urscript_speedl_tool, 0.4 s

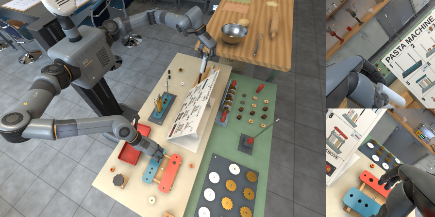R -90 725 212, -1 100 0, 89 1 -45, 70, tips 17 3 124, 28 90 125, 6 90 124, -16 90 121. L 214 569 703, 1 100 0, -84 1 55, 17, tips 16 -31 123, 25 -64 125, 6 -64 124, -14 -59 121. Base. Camera 857, -4 85 53, 100 5 0

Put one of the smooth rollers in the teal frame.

speedl(in_tool([0.000, 0.000, 0.000, 0.00, 0.00, 0.00]), a=5) # right
rq_move(69) # right
set_thumb([0.000, 0.000, 0.000]) # right
set_index([0.000, 0.000, 0.000]) # right
set_middle([0.000, 0.000, 0.000]) # right
set_ring([0.000, 0.000, 0.000]) # right
speedl(in_tool([0.229, 0.040, -0.017, 0.00, 0.00, 0.31]), a=5) # left
rq_move(250) # left
set_thumb([0.000, 0.000, 0.000]) # left
set_index([0.000, 0.000, 0.000]) # left
set_middle([0.000, 0.000, 0.000]) # left
set_ring([0.000, 0.000, 0.000]) # left
set_base([0.000, 0.000, 0.000])
